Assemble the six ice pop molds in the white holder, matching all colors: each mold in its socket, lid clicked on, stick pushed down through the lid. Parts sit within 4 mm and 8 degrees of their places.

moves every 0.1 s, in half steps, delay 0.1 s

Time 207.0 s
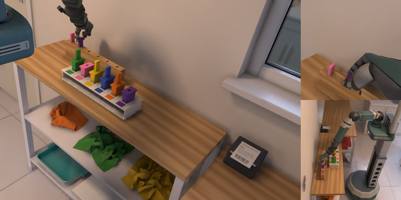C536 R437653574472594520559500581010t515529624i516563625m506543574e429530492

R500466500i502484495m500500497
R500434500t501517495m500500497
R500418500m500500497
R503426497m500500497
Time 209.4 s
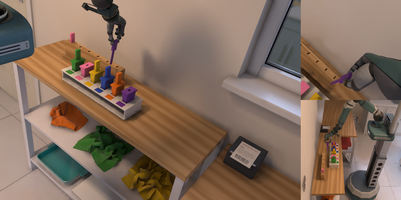C536 R485628522501600502558498582009t515530624i515563625m506545564e453495465

R571500416488504489500
R570500414489506491500
R568500419491506492500
R562500427492508494500
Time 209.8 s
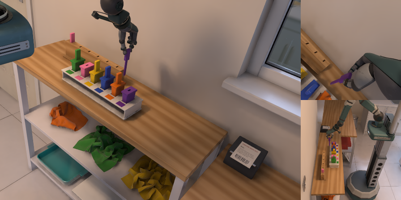C536 R500628505508600495560500580009t515530624i515563625m506545564e460493458

R547500442494506495500
R533500459497506497500
R518500478
hold
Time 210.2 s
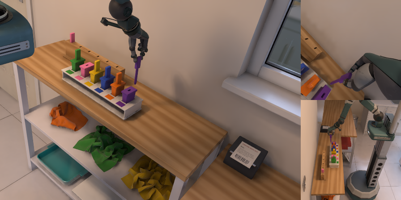C536 R509628494510599491563500577009t515530624i515563625m506545564e464493453

hold
hold
R477502478499500498500
R456502459501500498500
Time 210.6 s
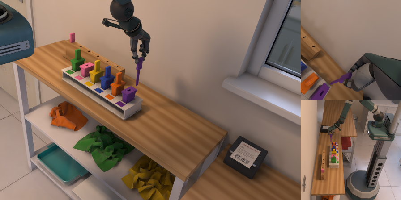C536 R508628492511599491563500577009t515530624i515563625m506545564e464493453

R459502462
R475504478501502498500
R489508491
R497510497500500500500
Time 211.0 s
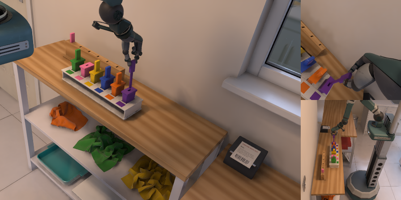C536 R502629487512599492564498577009t515530624i515563625m506545564e463492452

R499514498
R500516500
R502512499
R502508499
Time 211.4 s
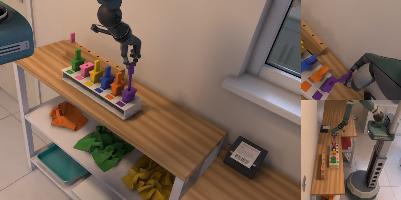C536 R501631487512599492563498577009t515530624i515563625m506545564e465494453

R503514497499498496500
R504518493498494494500t500516495i503483494m500501499
R505514494
R501506498499498498500
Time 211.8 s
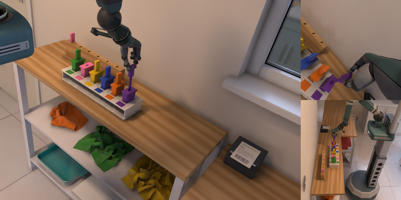C536 R502634486515599491562497579009t515530624i515563625m506545563e466496454

hold
hold
hold
R502500499
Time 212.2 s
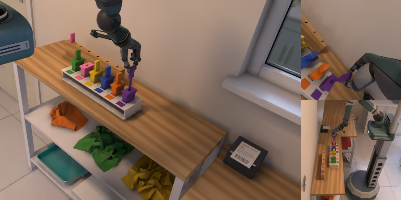C536 R502634486515598492561497579009t514530624i516563625m506545563e466496454

Rt503516496
Rt502510498i502489497
Rt500503499i500498499
R500498500t500499500i500502500
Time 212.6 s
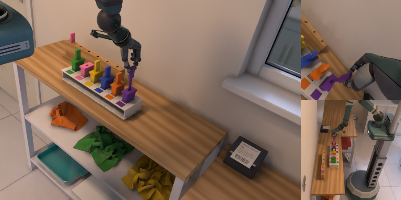C536 R502634485515598491561497579010t515529624i516563625m506545563e466496454

Rt500497500i500504500
R500490500t500496500i500504500
R500472500
R496462495i500503500m500499504
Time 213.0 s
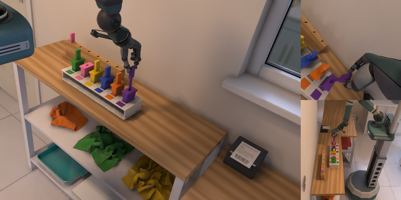C536 R502633486515598491561497579016t514526624i516568625m506545563e465494453

R484474480t501498500m500499506
R475492472m500500506
R484504480m500500506
R496514493500500500500m500500502
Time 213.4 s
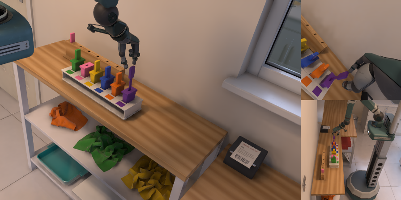C536 R499628482516598491562497579018t515524624i516570625m506545569e463490451

R499526498i499500500m500500502
R499536498m500500502
R499548496
R499552496m500500502
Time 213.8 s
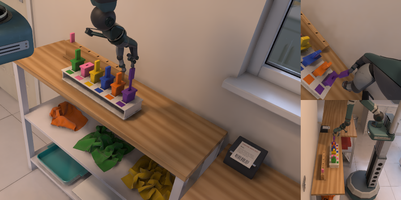C536 R499633481516598492562496579018t515524624i515570625m506544572e466496453

R499552496499500502500
R499550496m500499501
R499548498
R499540498i501500501
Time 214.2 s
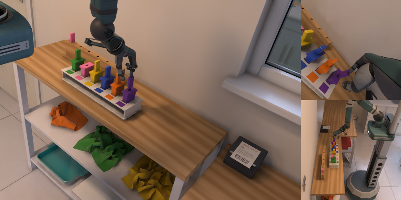C536 R498642481516598492562497579018t515524624i515570625m506544573e470504456

R499526498m500500501
hold
hold
R499494498
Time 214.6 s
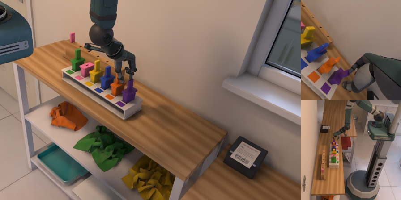C536 R498644481517598493562495578018t515524624i515570625m506543574e471505457

R493470504497500505500t500498501i501502501
R477458534502496506500t500498500
R454462562506492507500t500499500i500501499
R441482582509490508500
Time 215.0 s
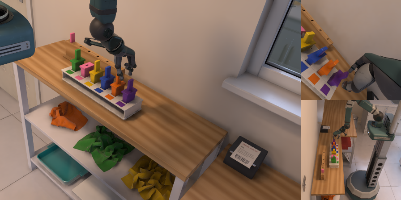C536 R493638488514599494560496580020t515522624i516571626m506543574e465499458

R439500589509490508500
R439508589511492509500i499500500
R437510588512494511500
R435510589512496513500
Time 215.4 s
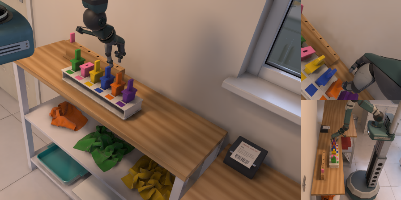C536 R483638504508600501555494583020t515522624i515572625m506543574e456500468

R435510589512498513500
R437510588513500515500
R439510587513500515500
R439510587511502516500
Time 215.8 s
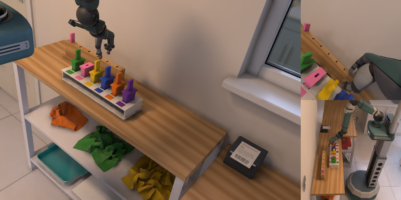C536 R469640522498600509555493583020t515522624i515572625m506543574e447505476

R437510588512502517500
R437510588512502517500
R437510588511504516500
R439510587509504516500
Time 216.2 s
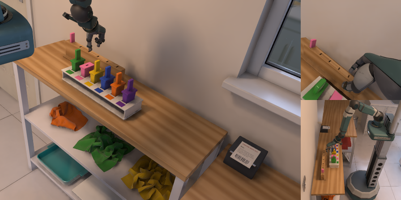C536 R456642540487598517557493582020t515522624i515572625m506543574e439510482

R438510585509504516500
R437510588509504516500
R437510588507502517500
R439510587507502515500
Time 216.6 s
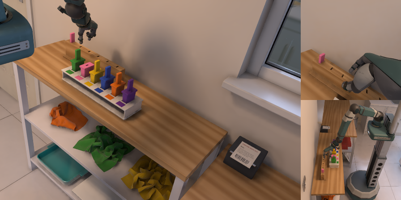C536 R443645559476594523560496580020t515522624i515572625m506543574e431518488

R440510585506502513500
R443510580505500511500
R449508574503500510500
R461506558502500508500
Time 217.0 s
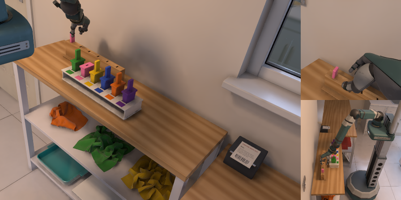C536 R430647576468591526561499579020t515522624i515572625m506543574e424527492

R472504540
R485502519
R495498506502500499500
hold
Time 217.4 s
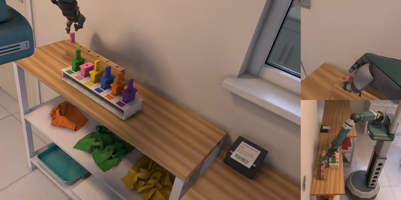C536 R425647584465590526561500580020t515522624i515572625m506543574e422531493

hold
R500512500t500505500i500495500
R500524500
R499528498i500495500
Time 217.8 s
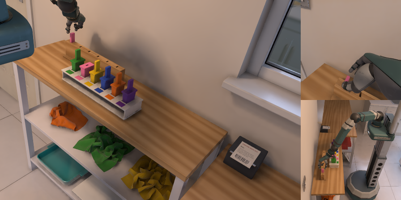C536 R425649584465590526561500580017t515524624i515569625m506543574e422533493

R501524498t500504500i500495500
R502514499t500504500i500495500
Rt500504500i500495500
Rt500502499i500496499
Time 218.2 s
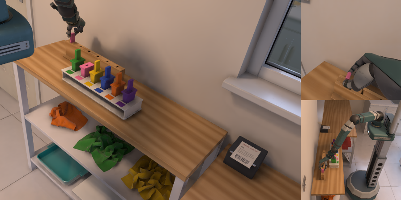C536 R425653584465590527561500580011t515528625i515565626m506543574e422536493

Rt501509497i502491497m500500498
R499496498t501515496i502485495m500500497
R500466500t501517495i502485495m500500497
R500434500i502484495m500500497
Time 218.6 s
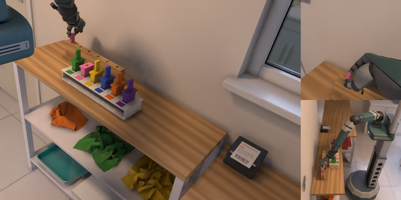C536 R425652583465590526561500580009t515529624i515563625m506544572e422533493

R500418500i503484495m500500497
R501424498m500500497
R515454487498500499500m500500497
R530484476494500495500
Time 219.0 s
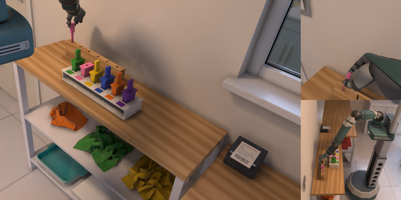C536 R426637583465590527561500579009t515530624i516563625m507544569e423521490

R539502471494500495500t502516495m500500497
R536504473496500495500
R523482480m500500497
R514458485497498497500
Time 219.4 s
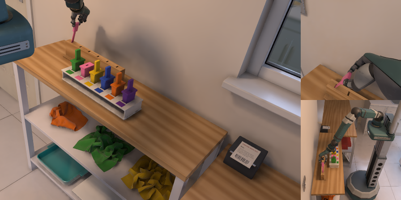C536 R433637577469592524561500579009t515530624i516563625m507544565e426517489

R519450467496500495500
R535454442496500495500m500501498
R546470424496500493500
R550484416493500492500
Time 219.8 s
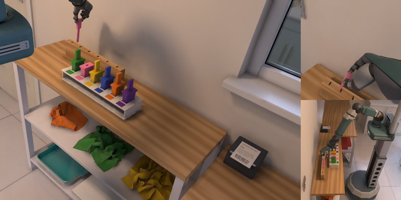C536 R439627569472593523561499579009t515530624i516563625m507544563e429505483

R549494414491500490500
R550496416491500490500
R552498415493502492500
R551500414493504492500
